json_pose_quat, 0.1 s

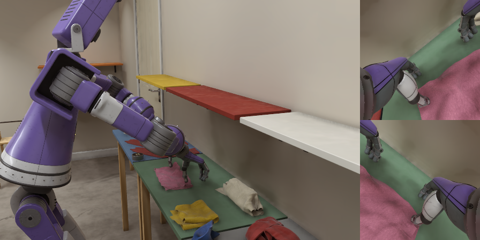R 520 50 29, 0 0 -100, 100 7 0, 55, tips 15 12 124, 21 81 126, 4 82 125, -13 82 121. L 520 250 28, 0 0 -100, -100 7 0, 66, tips 15 -7 124, 21 -88 125, 4 -87 125, -13 -88 121. Base. Camera 17 -1287 605, 31 93 -22, 95 -32 -2
{"right": {"position": [0.520, 0.050, 0.029], "rotation": [0.000, 0.681, 0.733, 0.002], "gripper": 0.055, "thumb": [0.015, 0.012, 0.124], "index": [0.021, 0.081, 0.126], "middle": [0.004, 0.082, 0.125], "ring": [-0.013, 0.082, 0.121]}, "left": {"position": [0.520, 0.250, 0.028], "rotation": [0.002, -0.682, 0.731, 0.001], "gripper": 0.066, "thumb": [0.015, -0.007, 0.124], "index": [0.021, -0.088, 0.125], "middle": [0.004, -0.087, 0.125], "ring": [-0.013, -0.088, 0.121]}, "base": [0.000, 0.000, 0.000]}

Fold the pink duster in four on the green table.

{"right": {"position": [0.521, 0.048, 0.043], "index": [0.021, 0.082, 0.126], "ring": [-0.013, 0.083, 0.122]}, "left": {"position": [0.520, 0.249, 0.042], "rotation": [-0.004, -0.674, 0.739, 0.008], "thumb": [0.015, -0.006, 0.125], "index": [0.021, -0.087, 0.125], "middle": [0.004, -0.088, 0.126]}}
